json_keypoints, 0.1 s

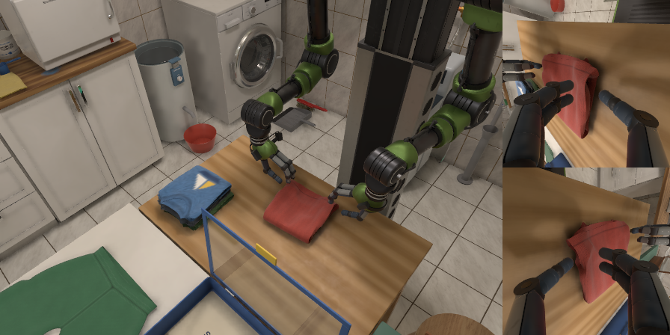R 321 -108 58, -6 66 -75, -5 75 66, 37, tips 0 -27 145, 12 26 147, -12 26 147. L 300 89 57, 5 -66 -75, -7 75 -66, 36, tips 0 27 145, 12 -26 146, -12 -26 147. Base. Camera 955 408 909, -49 -52 -70, -68 73 -5
{"right": {"points": [328.2, -186.5, 147.8, 322.3, -128.8, 38.9, 319.2, -86.4, 76.3], "thumb": [0.0, -27.5, 145.4], "index": [11.5, 26.3, 146.7], "middle": [-11.5, 26.0, 146.6]}, "left": {"points": [294.6, 168.3, 147.4, 298.5, 110.5, 38.6, 302.4, 68.5, 75.6], "thumb": [0.0, 27.2, 145.4], "index": [11.5, -26.0, 146.4], "middle": [-11.5, -26.0, 146.8]}, "base": [0.0, 0.0, 0.000]}

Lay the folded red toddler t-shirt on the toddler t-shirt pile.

{"right": {"points": [328.1, -179.1, 160.3, 323.2, -129.1, 47.8, 319.8, -84.4, 81.9], "thumb": [0.0, -27.8, 145.5], "index": [11.5, 26.5, 146.7], "middle": [-11.5, 25.3, 146.5]}, "left": {"points": [296.2, 161.0, 159.8, 300.3, 110.7, 47.3, 304.1, 66.2, 81.4], "thumb": [0.0, 27.3, 145.4], "index": [11.5, -26.2, 146.4], "middle": [-11.5, -26.1, 146.8]}, "base": [0.2, 0.0, 0.000]}
